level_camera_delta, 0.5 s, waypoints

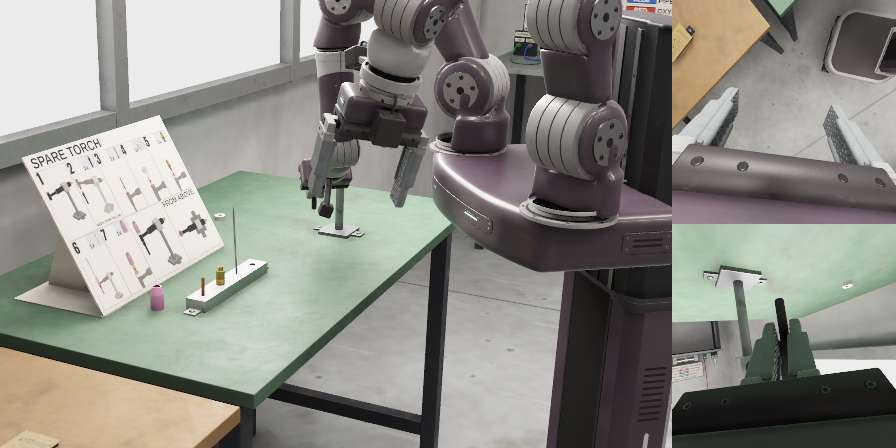R -27 533 1901, -20 57 79, -97 0 -24, 14. L 34 308 1112, -22 96 18, 95 17 25, 94. Base. Camera 1445, 1 30 95, 100 -3 0

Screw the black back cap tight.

R507498505500412501494 L501500500500500500500 B500500500
